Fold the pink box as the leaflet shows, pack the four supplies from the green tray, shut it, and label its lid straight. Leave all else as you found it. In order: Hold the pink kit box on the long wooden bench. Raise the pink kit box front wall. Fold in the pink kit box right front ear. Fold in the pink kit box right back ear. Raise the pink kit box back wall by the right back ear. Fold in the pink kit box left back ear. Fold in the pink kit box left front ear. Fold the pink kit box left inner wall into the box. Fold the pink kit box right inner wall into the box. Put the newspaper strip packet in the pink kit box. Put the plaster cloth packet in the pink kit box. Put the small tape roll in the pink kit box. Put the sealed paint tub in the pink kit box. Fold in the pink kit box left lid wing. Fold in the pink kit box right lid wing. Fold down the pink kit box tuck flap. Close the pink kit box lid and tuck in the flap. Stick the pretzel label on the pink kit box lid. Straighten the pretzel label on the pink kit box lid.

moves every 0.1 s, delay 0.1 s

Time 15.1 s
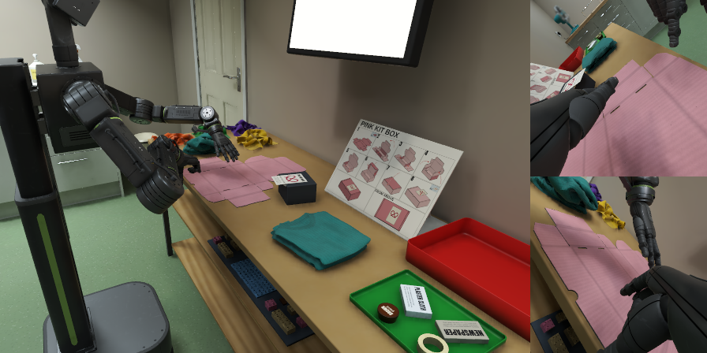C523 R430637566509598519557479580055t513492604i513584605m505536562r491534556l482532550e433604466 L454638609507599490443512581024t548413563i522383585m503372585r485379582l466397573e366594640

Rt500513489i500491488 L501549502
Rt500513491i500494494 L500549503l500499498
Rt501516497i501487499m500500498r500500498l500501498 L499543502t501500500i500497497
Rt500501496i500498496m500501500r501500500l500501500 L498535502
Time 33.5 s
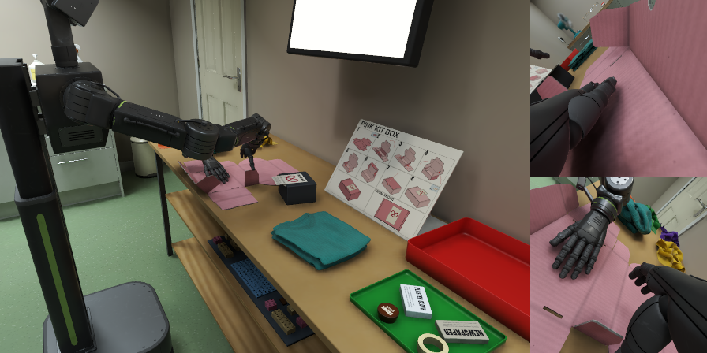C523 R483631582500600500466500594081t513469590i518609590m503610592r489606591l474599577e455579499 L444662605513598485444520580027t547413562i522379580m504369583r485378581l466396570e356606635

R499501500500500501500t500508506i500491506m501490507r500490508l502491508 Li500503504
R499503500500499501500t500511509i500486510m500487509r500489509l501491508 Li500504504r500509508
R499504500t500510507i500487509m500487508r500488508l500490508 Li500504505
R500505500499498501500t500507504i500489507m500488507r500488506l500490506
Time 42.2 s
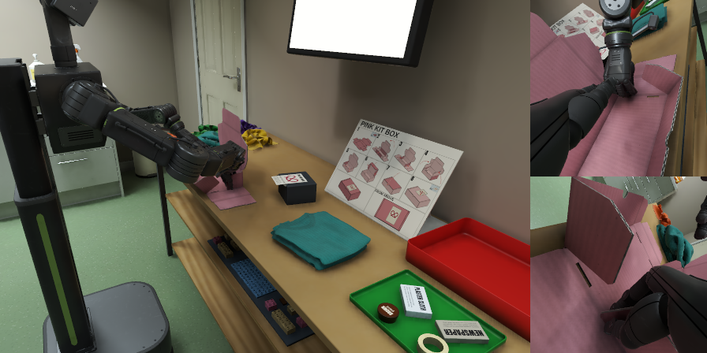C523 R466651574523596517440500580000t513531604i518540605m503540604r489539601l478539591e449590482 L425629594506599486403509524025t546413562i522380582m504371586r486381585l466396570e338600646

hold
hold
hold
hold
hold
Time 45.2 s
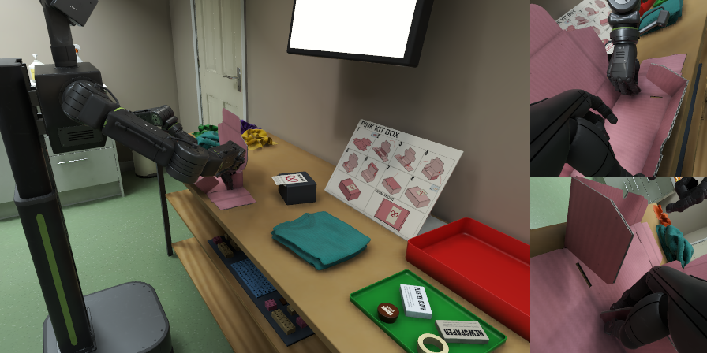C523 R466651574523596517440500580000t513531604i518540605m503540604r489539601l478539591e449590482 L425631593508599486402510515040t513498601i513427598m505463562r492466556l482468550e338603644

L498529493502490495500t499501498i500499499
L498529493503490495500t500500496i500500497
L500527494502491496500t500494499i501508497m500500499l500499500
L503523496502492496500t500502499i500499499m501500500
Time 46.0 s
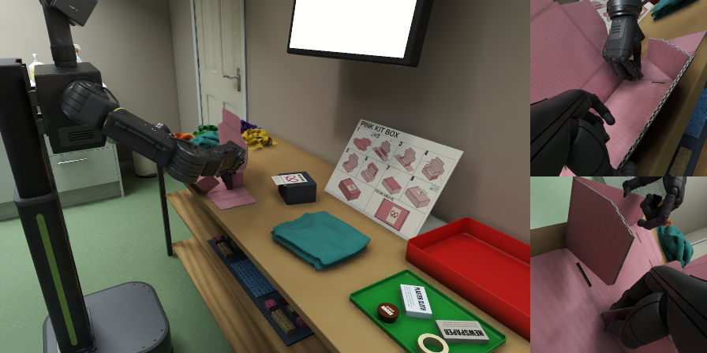C523 R466651574523596518440500580000t513531604i518540605m503540604r489539601l478539591e449590482 L428644591518598491402518498032t513491592i513431592m506463562r492466555l482467550e333613635

R502510499507501489500 L522492510
R501511498510501486500 L519493509
R501511498511501484500 L514496507
R501511498512500483500 L509498504
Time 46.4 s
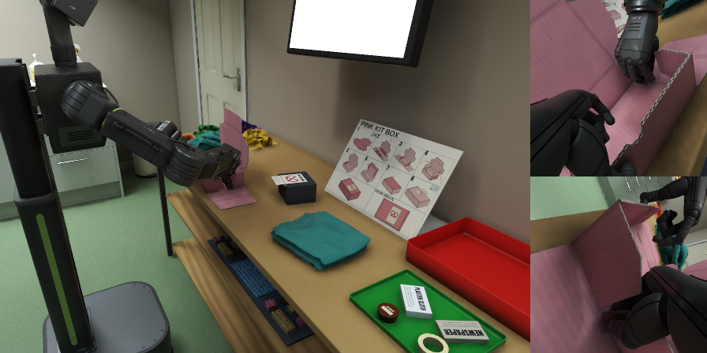C523 R466651574533591525440500580000t513531604i518540605m503540604r489539602l477539591e448591479 L434642594518598491402518498032t512491591i513431592m505463562r492466555l482467550e339611636

R501511498511500483500
R501511498510500483500 L503500501t500499499
R500511499506499483500
R500511499501499483500 L501499500
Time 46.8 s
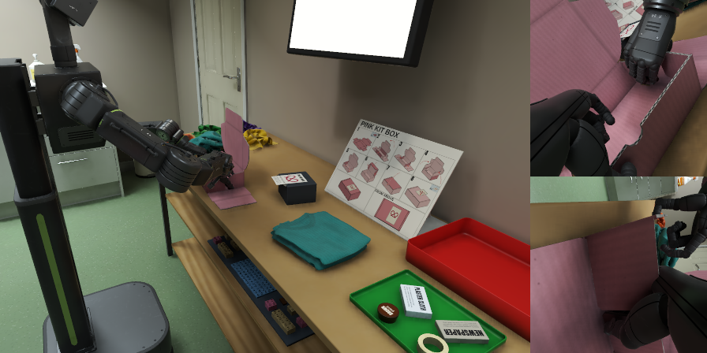C523 R466651574548580535440500580000t513531604i518540605m503540604r489539601l477539591e446593473 L436642595518598491402518498032t513491591i513431592m505463562r492466555l482467550e340611636

R500511500496499485500 L496487498
R500511500493499487500 L489471496
R500511500494500490500 L488461505500501499500
L491461519500502498500
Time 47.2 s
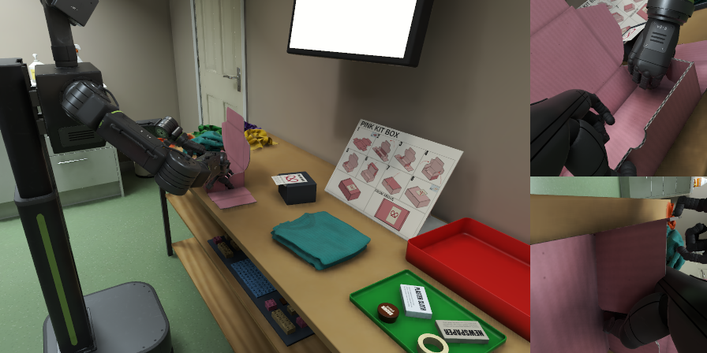C523 R466650574556576533439510579000t514531604i518541605m503539604r490538601l478538591e444594473 L434637594518598492402518498031t513491591i513431592m505463562r492466555l482467550e340610637

L496472539499503496500t500501500
L500483556499504494500
L501492567499504492500
L502496573499504491500
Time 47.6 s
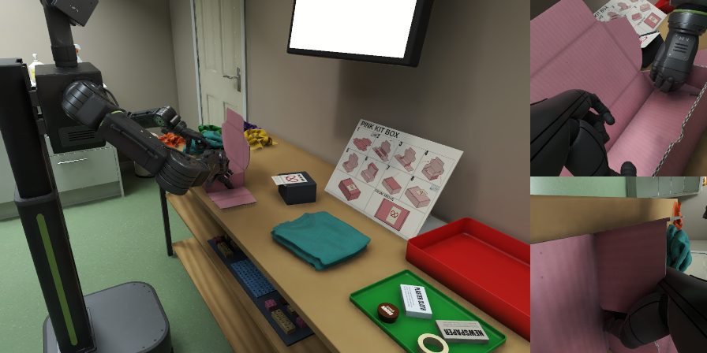C523 R466650575557576531440514579000t514531604i518540605m503539604r490537601l478538591e445595474 L433629606522597490402522501032t512491591i513431592m505463562r492466555l482467550e336604644

L504498572499504491500
L507498569498503492500
L514498559498502493500
L521498549498500495500
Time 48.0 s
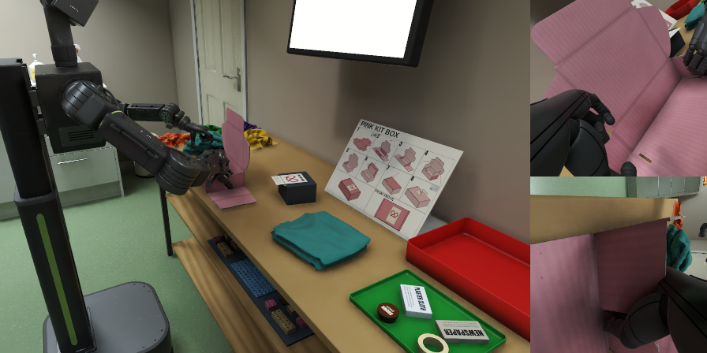C523 R466650575557576530440514579000t514531604i518540605m503539604r490537600l478538591e444595474 L434628627530595488405530505032t512491591i513431592m505463562r492466555l482467550e327594651

L527500537497499497500
L529502528497497500500
L522505524495496505500e524496500
L513509523493494509500
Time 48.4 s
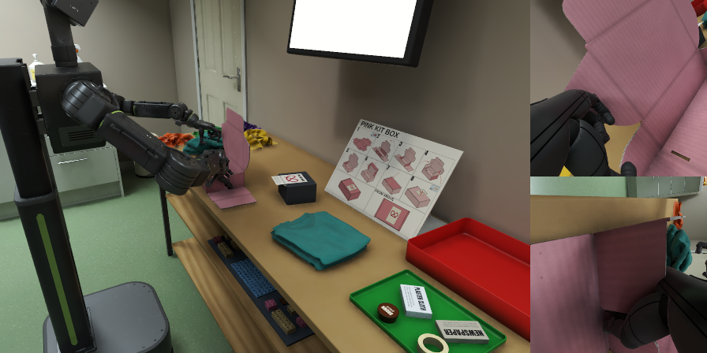C523 R466650575557576530440514579000t514531604i518540605m503539604r490537600l478538591e444595474 L442628639532593485406533503032t512491591i513431592m505463562r492466555l482467550e331591653

L501513525491492514500
L492516525490491516500
L490514520492492514500i499499500
hold
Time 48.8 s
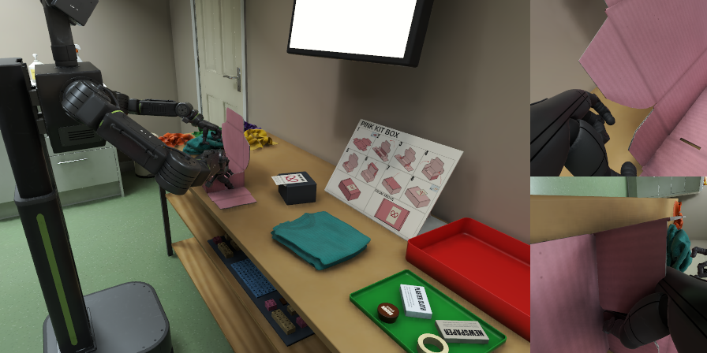C523 R466650575557576530440514579000t514531604i518540605m503539604r490537600l478538591e444594474 L442632647521595478402520493032t512491591i513431592m505463562r492466555l482467550e336589653

hold
hold
hold
hold
hold
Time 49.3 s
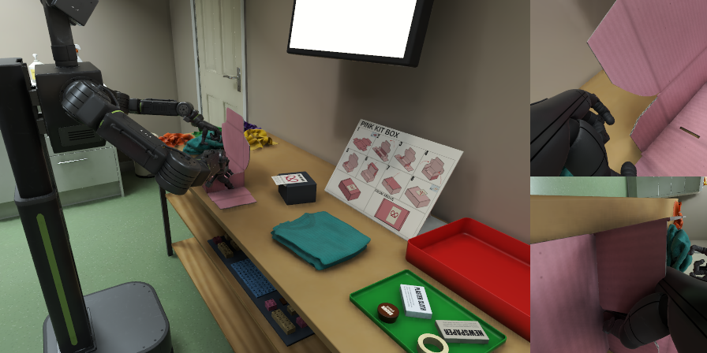C523 R466650575557576530440514579000t514531604i518540605m503539604r490537600l478538591e444594474 L440634649517596476402514489032t512491591i513430592m505463562r492466555l482467550e336589654

hold
L499500499
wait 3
L509516499495498506500
L518531498491496511500
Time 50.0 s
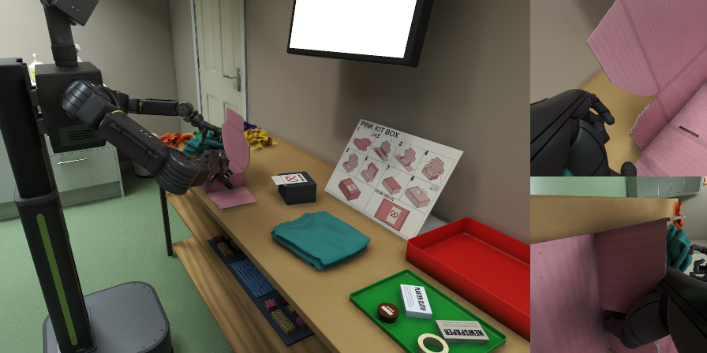C523 R466650575557576530440514579000t514531604i518540605m503539604r490537600l478538591e444594474 L440634648517596476402514489032t512491591i513430592m505463562r492466555l482467550e336589654

L522537491491496512500
L520532482493498510500
L507521478499503506500
L493513478503510503500
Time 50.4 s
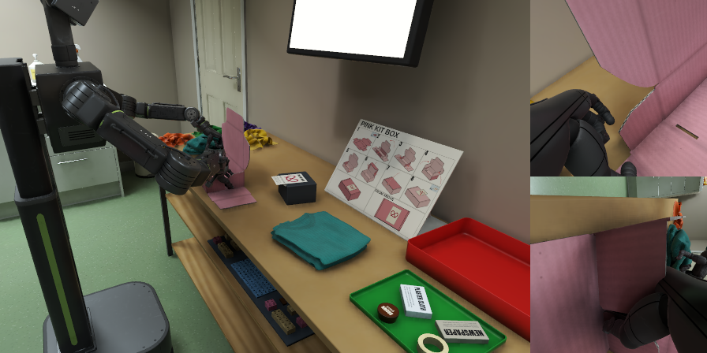C523 R466650575557576530440514579000t514531604i518540605m503539604r490537600l478538591e444594474 L445643646508594468401503485032t512491591i513430592m505463562r492466555l482467550e346592650

L481506480506516501500
L474503479508520501500
L476503474509522500500
L481503470509523500500m500500503
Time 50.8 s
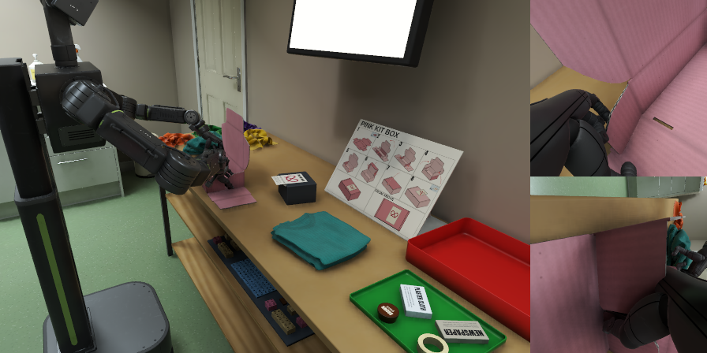C523 R466650575557576530440514579000t514531604i518540605m503539604r490537600l478538591e444594474 L441645641502596471400501498032t512491591i513430592m505464560r492466555l482467550e344593650

L491502467509524499500
L500500467509524499500
L511499468509524498500i500501500
L520499470508522498500
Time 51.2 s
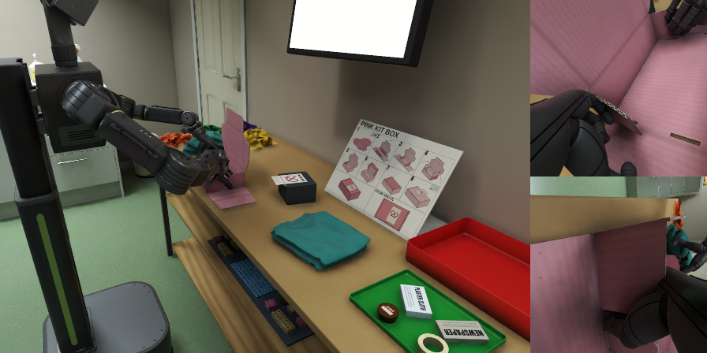C523 R466650575557576530440514579000t514531604i518540605m503539604r490537600l478538591e444594474 L437646632496598482403501522032t512491591i513430592m505464563r492466555l482467550e343593650

L527500475506517498500e534500489
L529500481504511499500
L523500488
L511497495
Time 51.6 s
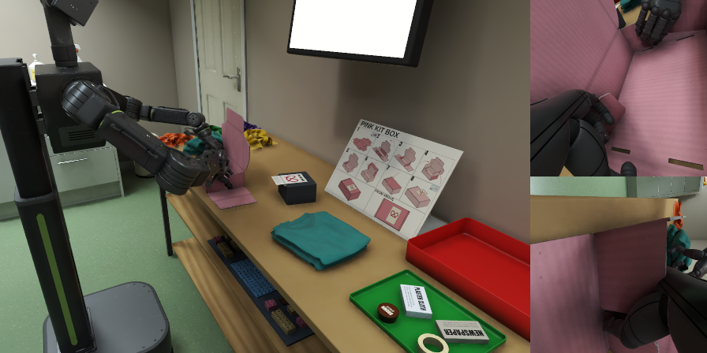C523 R466650575557576530440514579000t514531604i518540605m503539604r490537600l478538591e444595474 L444646624495599489409500541031t512491591i513431592m505464563r492466555l482467550e353594647

L492490504499497500500i500499499l500501500
L475481513497493501500
L467472518496487501500
L466468518495483501500r500500501
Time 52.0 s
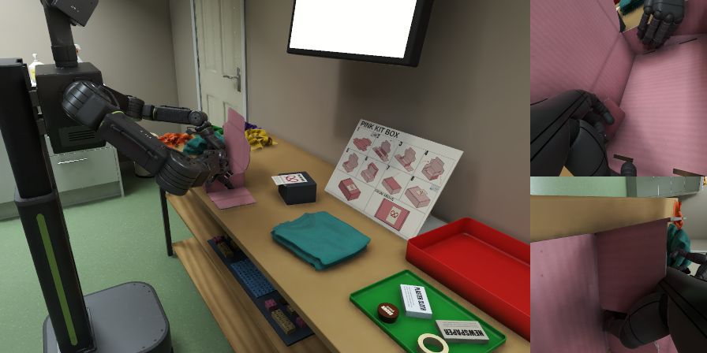C523 R466650574557576530440514579000t515531604i518540605m503539604r490537600l478538591e444595474 L444644624496599490409500541032t512491591i513430591m505464563r492466555l482467550e353593648

L466474510496481500500
L463483501497479499500
L460491492499479498500i500500501
L458496487500478497500
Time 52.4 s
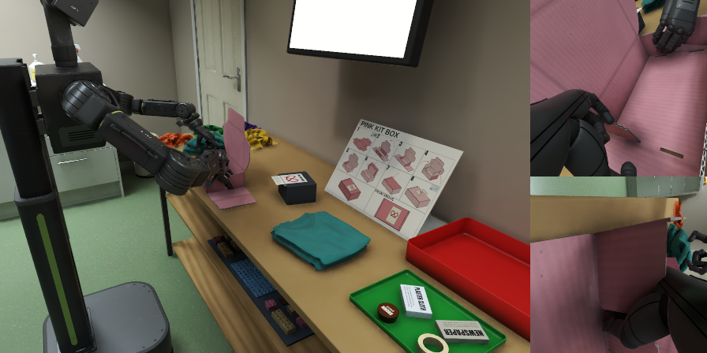C523 R466650574557576530440514579000t515531604i518540605m503539604r490537600l478538591e444595474 L434635627498599485403502523032t512491591i513430591m505464563r492466556l482468550e339589653

L457498484501479496500
L459499484501480496500
L470499488500485497500
L483499493
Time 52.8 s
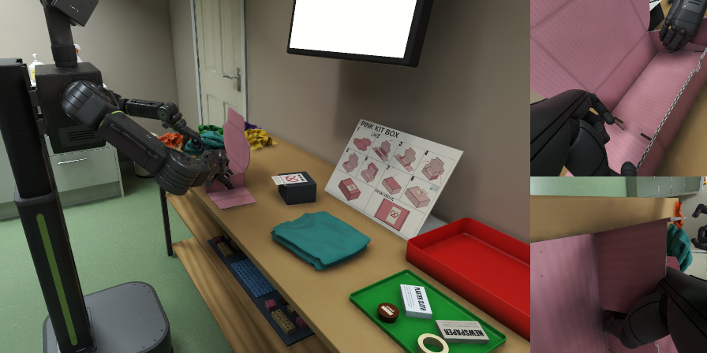C523 R466650574557576530440514579000t515531604i518540605m503539604r490537600l478538591e444595474 L421634623506599486400506500032t512491591i513430592m505464563r492466556l482468550e325588655

hold
hold
hold
hold
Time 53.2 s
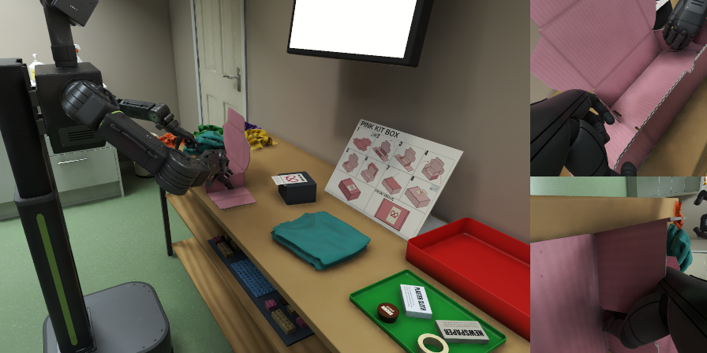C523 R466650574557576530440514579000t515531604i518540605m503539604r490537600l478538591e444595474 L417634622508599486401507492032t512491591i513430592m505464563r492466556l482468550e320588654

L505515502500501500500
L511529505500502500500
L519534510500504500500
L526529514500505500500
L534519515500509500500
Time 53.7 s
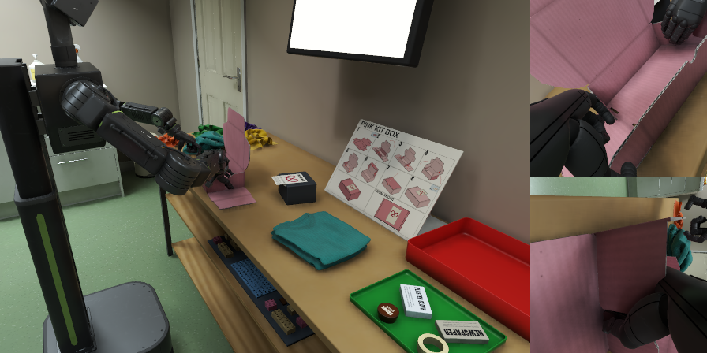C523 R466650574557576530440514579000t515531604i518540605m503539604r490537600l478538591e444595474 L419640623508599486400507494032t512491591i513430592m505464563r492466556l482468550e322590653

L539511512501513499500
L543505504501517499500
L543502494500520499500
L540501481500518500500e546501492
